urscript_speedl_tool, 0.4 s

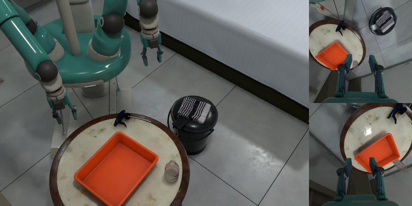R -341 913 707, 8 99 -7, 94 -6 32, 50. L -8 811 930, 6 100 -5, 94 -4 33, 48. Camera 1682, 0 76 65, 100 0 0

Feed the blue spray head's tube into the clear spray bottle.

speedl(in_tool([0.038, -0.053, 0.023, -0.16, -0.22, -0.61]), a=5) # right
rq_move(123) # right
speedl(in_tool([0.030, -0.094, -0.062, -0.12, -0.12, -0.64]), a=5) # left
rq_move(128) # left
